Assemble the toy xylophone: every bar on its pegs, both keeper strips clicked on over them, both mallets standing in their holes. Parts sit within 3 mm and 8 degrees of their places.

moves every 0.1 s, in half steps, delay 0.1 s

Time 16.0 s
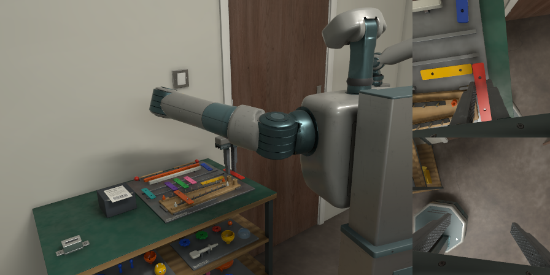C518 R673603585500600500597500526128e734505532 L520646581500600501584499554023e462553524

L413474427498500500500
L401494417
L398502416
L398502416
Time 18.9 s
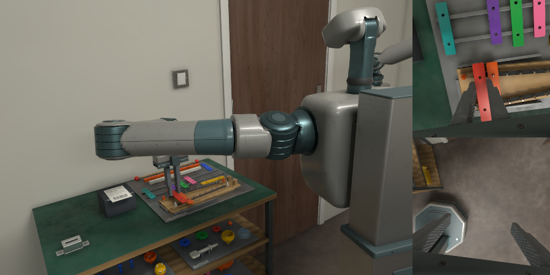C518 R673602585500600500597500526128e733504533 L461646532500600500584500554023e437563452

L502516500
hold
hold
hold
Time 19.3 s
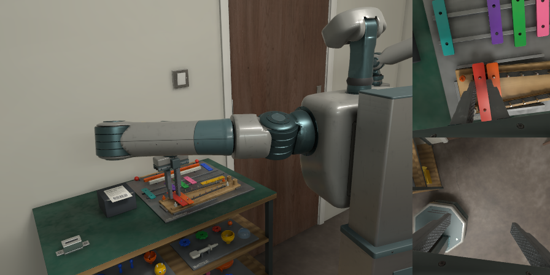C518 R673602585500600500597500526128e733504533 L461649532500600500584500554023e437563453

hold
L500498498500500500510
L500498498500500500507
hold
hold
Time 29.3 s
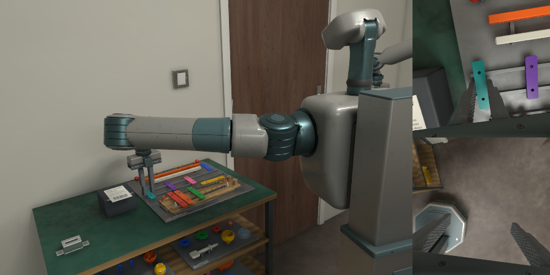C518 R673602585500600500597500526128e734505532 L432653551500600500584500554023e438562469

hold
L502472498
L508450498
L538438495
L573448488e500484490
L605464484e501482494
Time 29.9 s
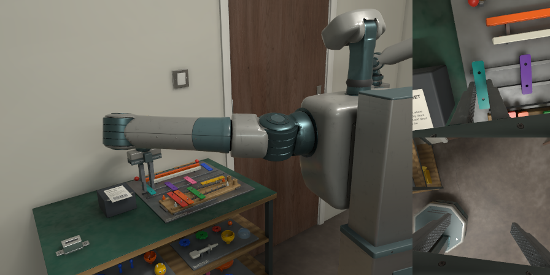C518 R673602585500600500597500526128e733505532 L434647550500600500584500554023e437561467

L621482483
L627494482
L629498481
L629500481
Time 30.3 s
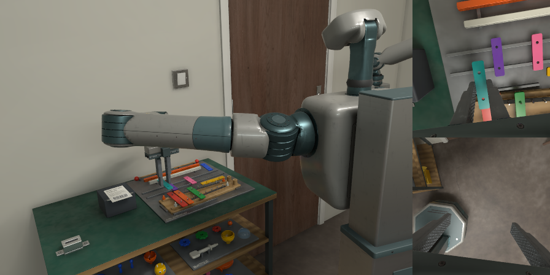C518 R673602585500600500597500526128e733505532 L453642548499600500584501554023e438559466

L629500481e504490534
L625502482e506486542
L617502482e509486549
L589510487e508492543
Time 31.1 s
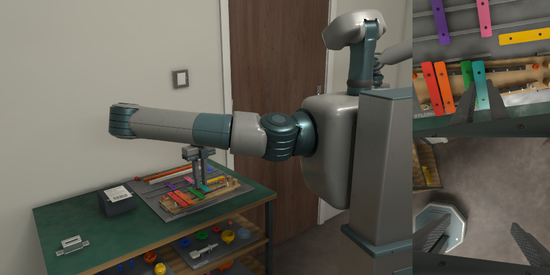C518 R673603585500600500597500526128e733505532 L488645544500600500584500554023e440556477

hold
L502504498
L500512498500498500500
L500516498
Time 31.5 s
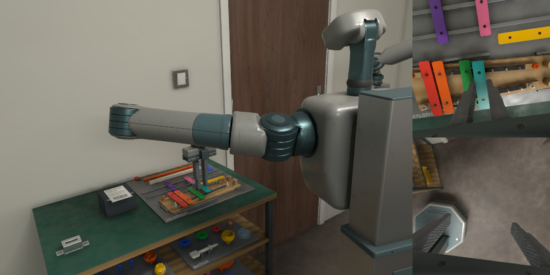C518 R673602585500600500597500526128e733505532 L488646544500600500584500554023e440557477

L500516498
L502508500502500500500
hold
hold
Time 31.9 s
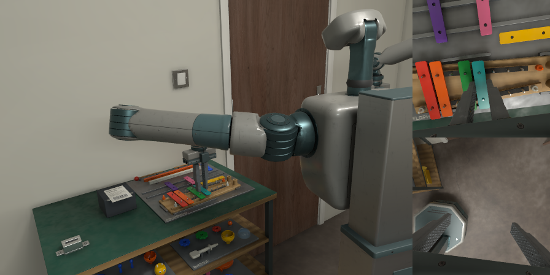C518 R673602585500600500597500526128e734505532 L488649544500600500584500555023e439558478

L500498498
hold
L500500498500500500511
hold
hold
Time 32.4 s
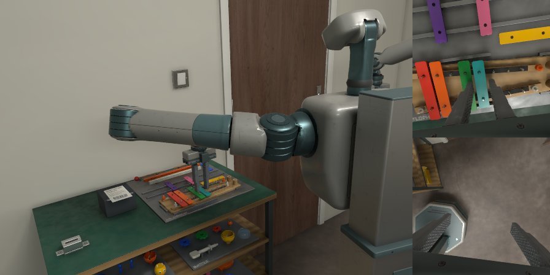C518 R673602585500600500597500526128e734505532 L488649544500600500584500555034e439558478

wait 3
L502472500
L502450510
L503452548500502500500
L507474588500504500500e526472583
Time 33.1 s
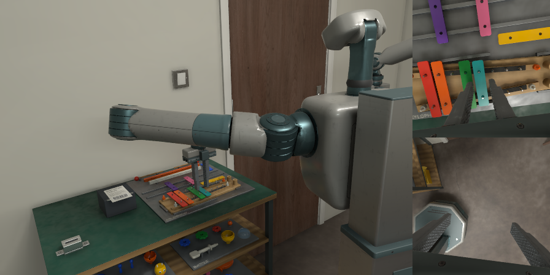C518 R673602585500600500597500526128e733505532 L488645544500600501584499555034e439557477

L510496618500506500500e538480613
L511506630500506500500e545486620
L511510630500508500500e549496615
L509510631e554502614
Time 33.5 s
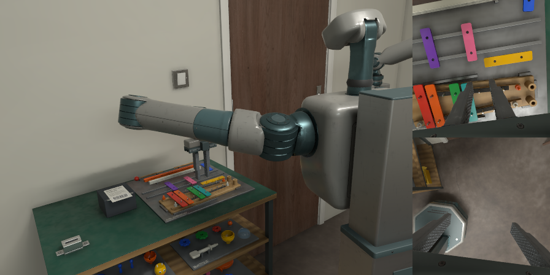C518 R673603585500600500597500526128e733505532 L489643563500600500585500552034e445553494

L508512629502506502500e557508607
L509512631502506502500e563514606
L509512631502508502500e569520605
L509512631e575526604
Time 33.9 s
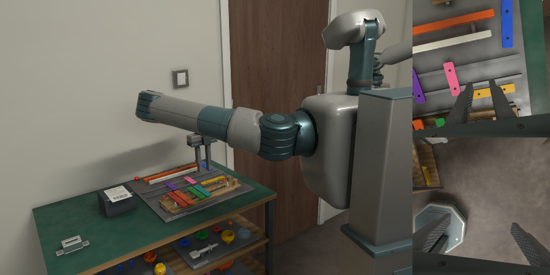C518 R673603585500600500597500526128e734505532 L491645586500600499587500549034e455554513

L508512629504506501500e577528595
L509510620504506501500e580530588
L506508595
L503504567502504502500
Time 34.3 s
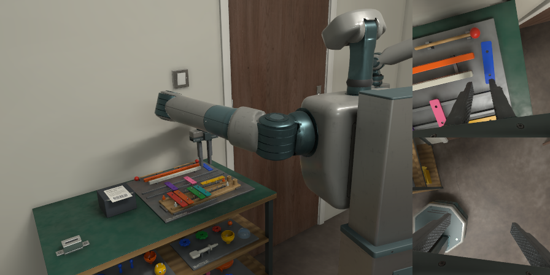C518 R673603585500600500597500526128e734505532 L492647609500600499589500545034e468558531

L501502535
hold
hold
hold
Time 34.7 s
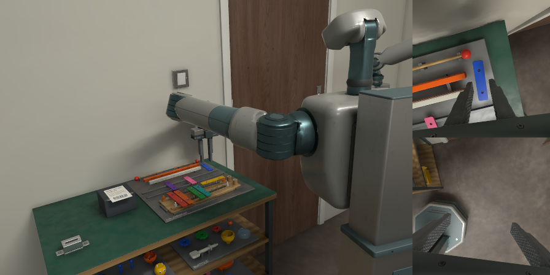C518 R673603585500600500597500526128e734505532 L493648618500600500590500544034e475561537

hold
hold
hold
L498516498
L498532498
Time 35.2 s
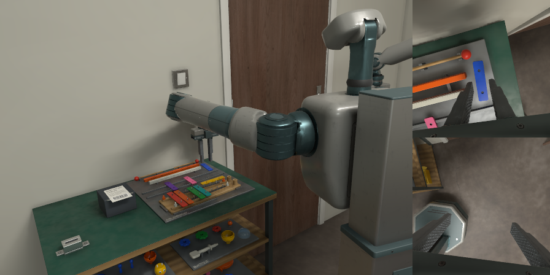C518 R673603585500600500597500526128e734505532 L493648619500600500590500543034e475561537

L500538498
L500532498
L500518498
hold
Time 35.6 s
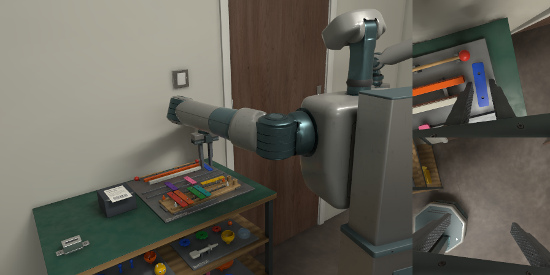C518 R673603585500600500597500526128e734505532 L493655619500600500590500544034e475564538

hold
L499498496500500500466
hold
hold
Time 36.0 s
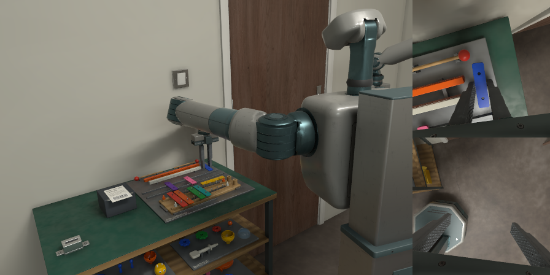C518 R673603585500600500597500526128e734505532 L493655618500600500590500544023e475565538

L500498498
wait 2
L500470498
L498444492
L499428465502498500500
L501434431
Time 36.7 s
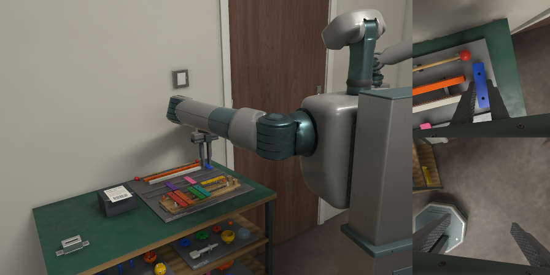C518 R673603585500600500597500526128e734505532 L492651618500600500590500544023e474562537

L500456396500496498500e433456429
L501478376498494498500
L503494365498492498500
L502498363498492498500
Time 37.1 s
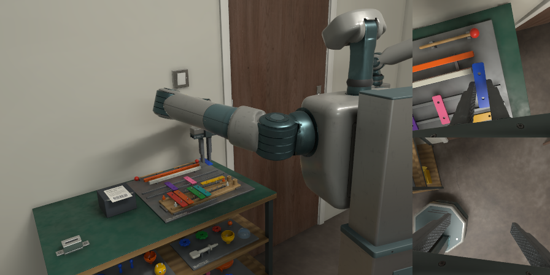C518 R673602585500600500597500526128e734505532 L493643603499600501589500546023e463554525

L502500361498494498500e440488410
L502500361498494498500
L504500361498494498500
L504500361498492498500
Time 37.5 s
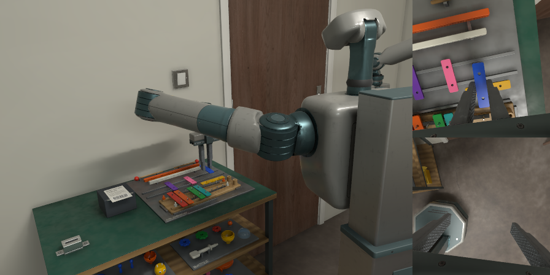C518 R673603585500600500597500526128e734505532 L493643579499600502587500549023e452552508

L503500365498492498500
L502504373e465508413
L502512402498496498500
L502518436
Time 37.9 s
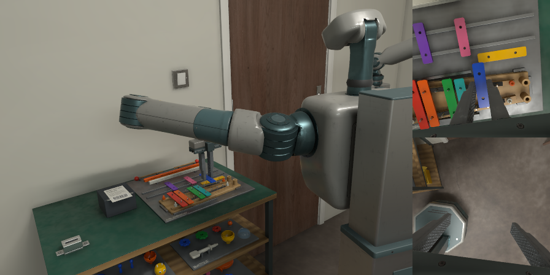C518 R673602585500600500597500526128e734505532 L494643556500600501585499553023e443553490

L502516467
hold
hold
hold
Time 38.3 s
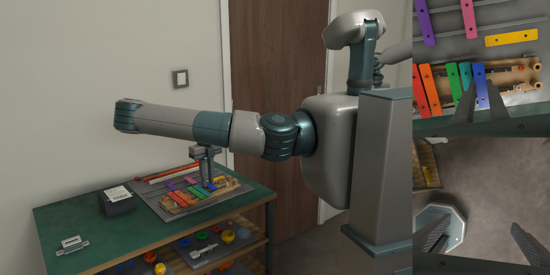C518 R673602585500600500597500526128e733505532 L494645548500600501584499554023e442555485

hold
L500504498500498500500
L500512498
L500516498
L500516498500500502500
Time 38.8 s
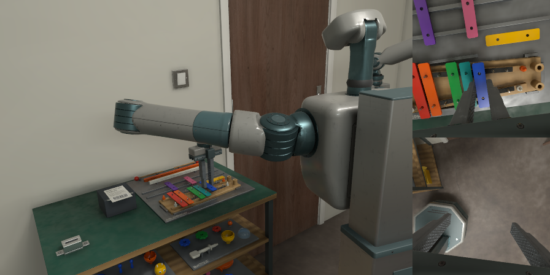C518 R673602585500600500597500526128e733505532 L494647548500600500584500554023e442555485

hold
hold
L502500498500500500500
hold
hold
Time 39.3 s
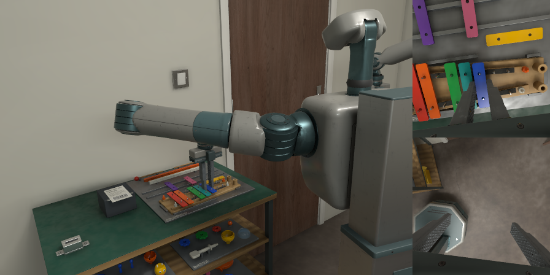C518 R673602585500600500597500526128e733505532 L494649548500600500584500554023e442556486

L500498500500500500511
hold
hold
hold
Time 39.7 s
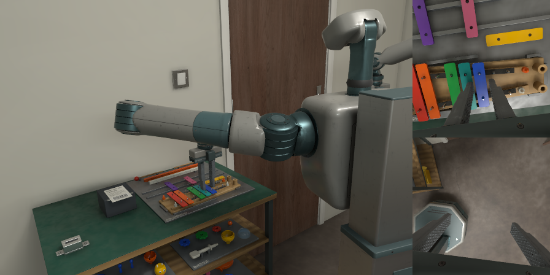C518 R673602585500600500597500526128e734505532 L494649548500600500584500554034e442556486

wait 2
L500476498
L494458499
L466456513
L432472527
L406492540e495500483
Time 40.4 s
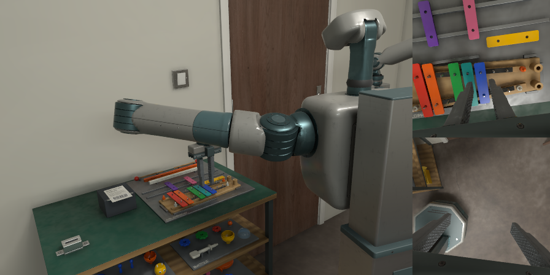C518 R673602585500600500597500526128e733505532 L492644548500600500584500554034e441554484

L395504545e496506489
L393510547e500504500
L393514545
L395512545
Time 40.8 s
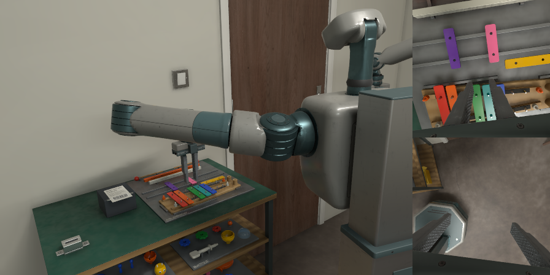C518 R673603585500600500597500526128e734505532 L475643556501600500584500554034e440555481

L402512541
L425508533
L449506522
L474502511
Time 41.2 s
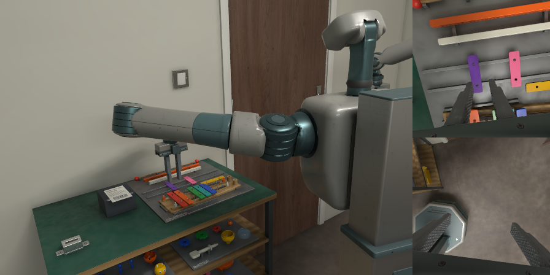C518 R673602585500600500597500526128e734505532 L457646564501600500584500554034e441557483

hold
hold
hold
Re498490509 L502514500e502498508
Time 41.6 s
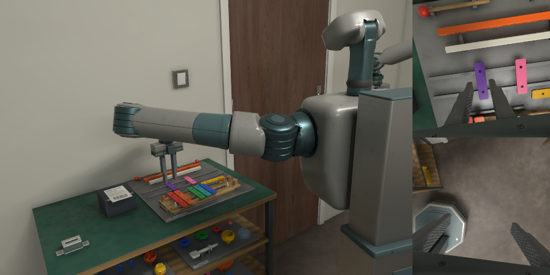C518 R673602585500600500597500526128e734505532 L454646565500600500584500554034e441557484

L502530500500502500500
L502536500
L500532498
L500518498502500500500
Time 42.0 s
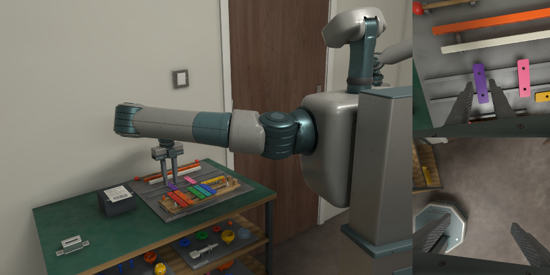C518 R673602585500600500597500526128e733504533 L454651565500600500584500554034e441558485

hold
hold
L502496500500500500466
hold
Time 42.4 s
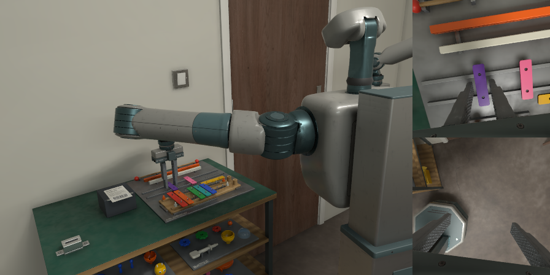C518 R673602585500600500597500526128e733504533 L454653565500600500584500554033e441559485

hold
hold
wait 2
L502472498
L507448497
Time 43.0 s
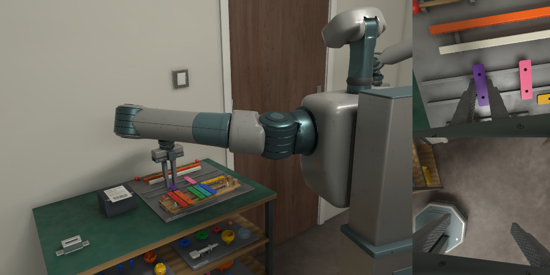C518 R673602585500600500597500526128e733504533 L454653565500600500584500554023e441559485

L540438486
L579448475
L607468465e502480500
L621484461e507482513
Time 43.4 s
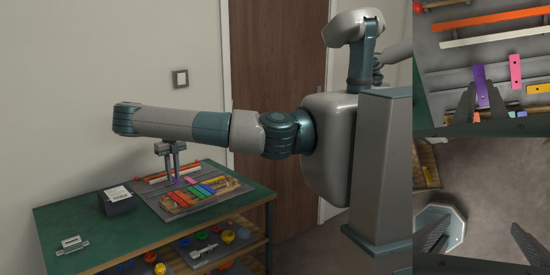C518 R673602585500600500597500526128e733504533 L460644564500600501584500554023e441556483

L629494459e508488523
L629498459e510490529
L627500459e514492540
L619504461e514490542
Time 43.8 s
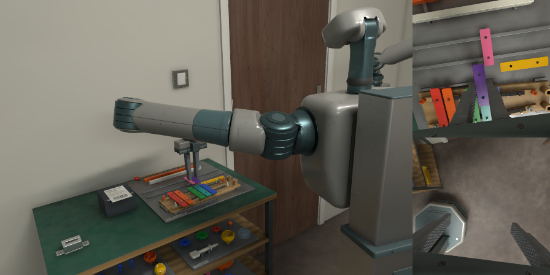C518 R673602585500600500597500526128e733504533 L482642557499600501584500554023e442553485

L592510470
L559518480
L530516488
L511508494
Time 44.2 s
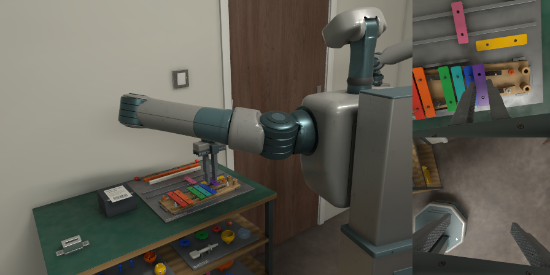C518 R673603585500600500597500526128e733504533 L499644552500600500584500554023e444552492

hold
hold
hold
L500506498
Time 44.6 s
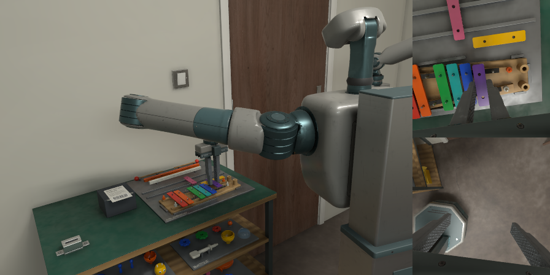C518 R673602585500600500597500526128e733504533 L500645551500600500584500554023e444553492

L500512498
L500518498
L502516500
hold
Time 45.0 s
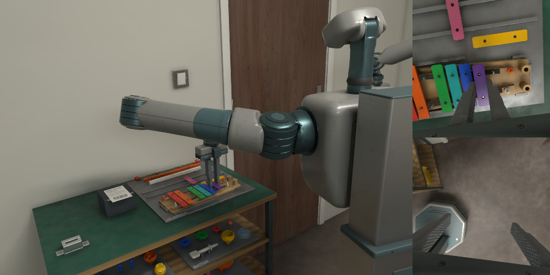C518 R673602585500600500597500526128e733504533 L500648551500600500584500554023e444554493

hold
L500500498
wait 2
L500498498500500500511
hold
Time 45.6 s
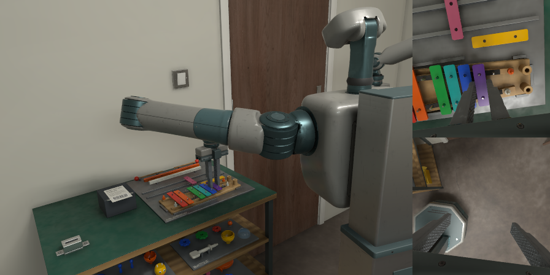C518 R673602585500600500597500526128e733504533 L500649552500600500584500554023e444555493

hold
hold
hold
hold
L500474498
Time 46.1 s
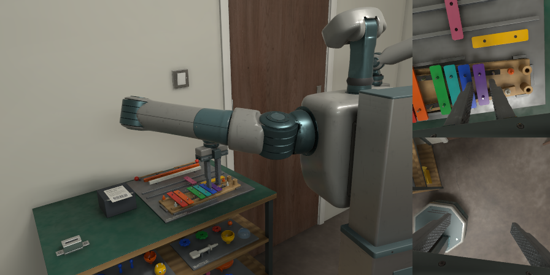C518 R673602585500600500597500526128e733504533 L500649552500600500584500554034e444555493

L493452505
L469456530
L440476558e503488504
L419500579
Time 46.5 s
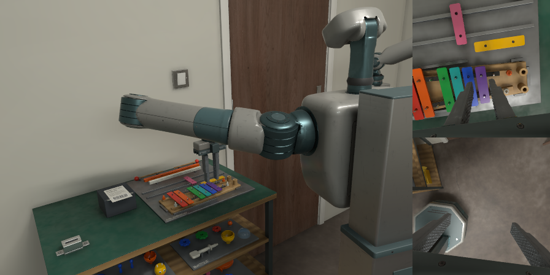C518 R673602585500600500597500526128e733504533 L497643555500600500584500554034e444553492

L411512588
L413516586
L418516581
L435510563
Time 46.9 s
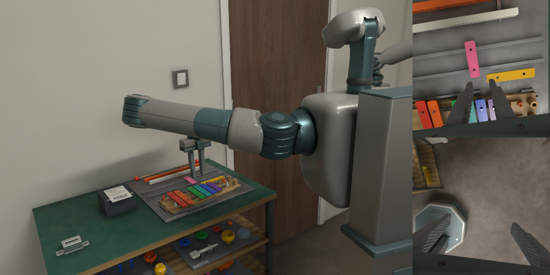C518 R673603585500600500597500526128e733504533 L482645570501600499584500554034e445553496

L455508543
L476502523
Le503498507
hold
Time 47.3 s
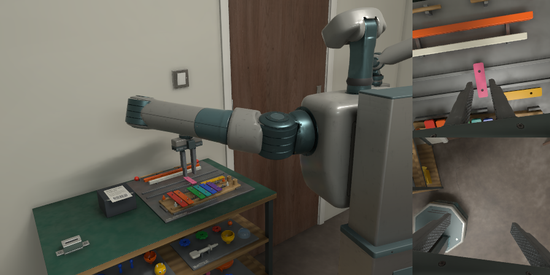C518 R673602585500600500597500526128e734504533 L474646577501600499584500554034e447555500

hold
hold
L500516498
L500532498500498502500
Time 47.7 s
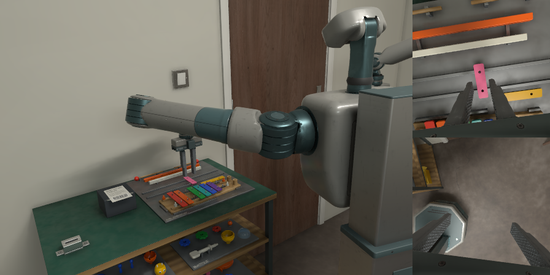C518 R673602585500600500597500526128e734504533 L474646578500600500584500554034e447555500

L500538498
L500530500
L500518498
L502508498502500500500
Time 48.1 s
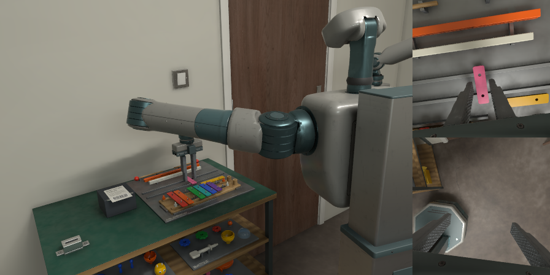C518 R673602585500600500597500526128e734504533 L474653578499600500584501554034e447557501

L502500498
L502498498502500500466
L500498498500500500500
hold
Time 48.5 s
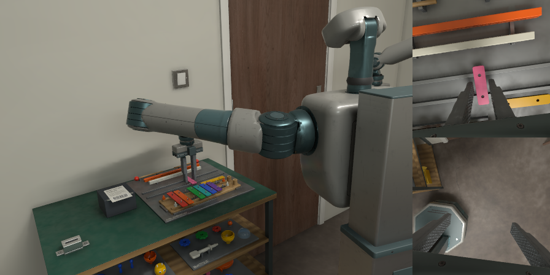C518 R673602585500600500597500526128e734504533 L474653578500600501584500554023e447558501

hold
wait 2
L502476498
L505456495
L525442483e498472488
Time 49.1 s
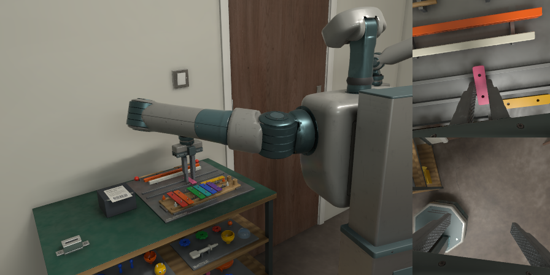C518 R673602585500600500597500526128e734504533 L474653578500600500584500554023e447558501

L548444464e497468484
L574460449e497474486
L586480439e498484492
L593494433e502492502
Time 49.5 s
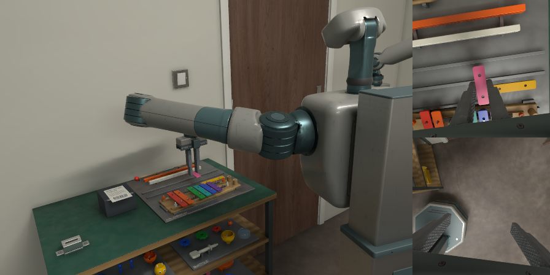C518 R673602585500600500597500526128e734504533 L481643573499600501584500554023e446553498

L595500431e503492504
L593502433
L584504439
L563510455
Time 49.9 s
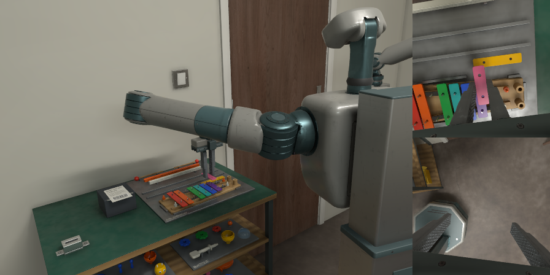C518 R673603585500600500597500526128e733504533 L498643561499600501584500554023e447551498

L539516472
L520514486
L507506495500500498500
hold
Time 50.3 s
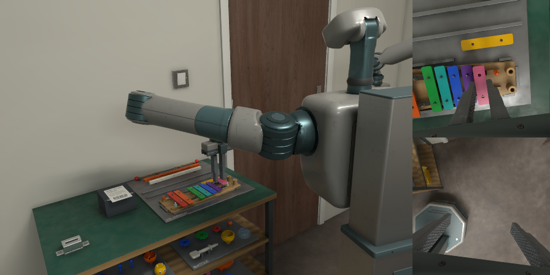C518 R673602585500600500597500526128e733504533 L506645556499600500584500554023e448552500

hold
L498506498
L497512496500502500500
L499516496
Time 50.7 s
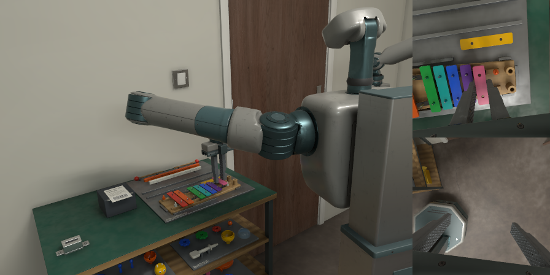C518 R673602585500600500597500526128e733504533 L507646556500600500584500554023e447552500

L500514498
hold
L500504498
hold
